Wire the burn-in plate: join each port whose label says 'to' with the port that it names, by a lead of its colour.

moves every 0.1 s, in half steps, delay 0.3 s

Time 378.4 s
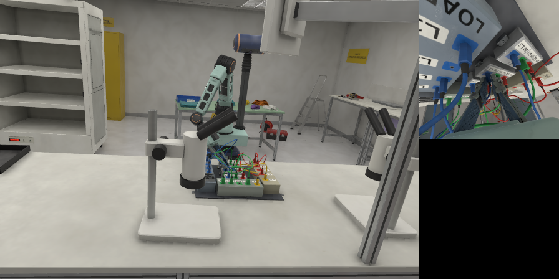C518 R530634570560570461555500584014e521514635

hold
hold
R484482509
R467462521
R457448528
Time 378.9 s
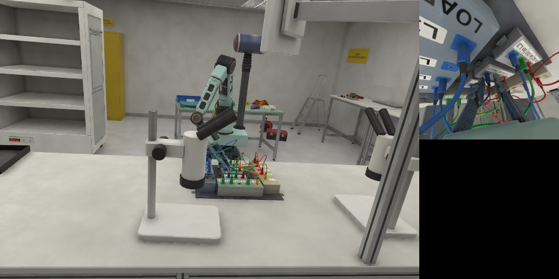C518 R530634570559570461555500584025e521514635

R455444530
R455442530
R453442532
R451446532
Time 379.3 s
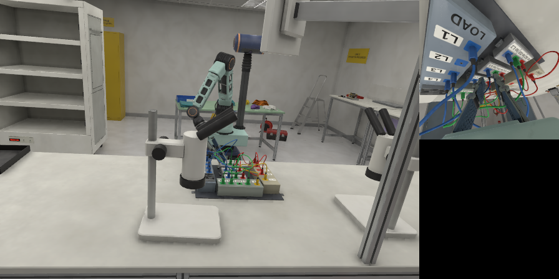C518 R523626575559570461555500584025e520511641

R449448532
R444454536
R442466542
R438482543
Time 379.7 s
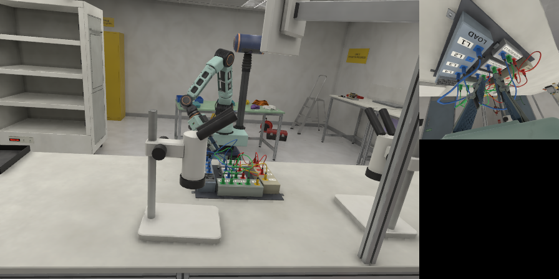C518 R513613582559571461555500583025e519506651

R438500543
R445522534
R461538518
R492548496
